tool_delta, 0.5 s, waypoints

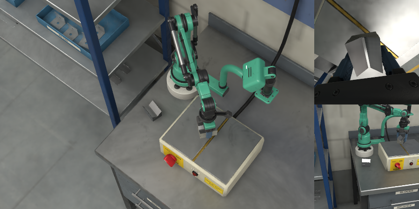R 80 1644 755, 0 100 0, 20 0 -98, 44. Camera 1828, -5 89 46, 100 6 0

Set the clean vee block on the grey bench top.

R368464502500500562490
